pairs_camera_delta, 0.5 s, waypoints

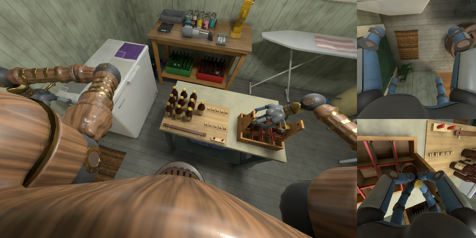R 511 12 799, -40 32 86, -44 -89 13, 22, tips 0 -19 177, 20 -1 178, 0 22 177, -20 0 178. L -739 -42 747, 0 47 88, 90 -39 21, 195, tips 0 110 179, 110 0 179, 0 -110 179, -110 0 179. Base. Camera 879, 0 -46 -89

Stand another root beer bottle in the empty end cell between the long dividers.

R: position x=+3 y=-1 z=-3 rotation rx=+0.8 ry=-0.5 rz=+0.3 grip=-15 thumb thumb_x=+0 thumb_y=+21 thumb_z=-14 index index_x=-37 index_y=+1 index_z=-26 middle middle_x=+7 middle_y=-28 middle_z=-18 ring ring_x=+34 ring_y=-5 ring_z=-23 | L: position x=+1 y=-1 z=+0 rotation rx=-0.1 ry=+0.0 rz=+0.0 | base forward=+0 left=+0 turn_left=+0.0
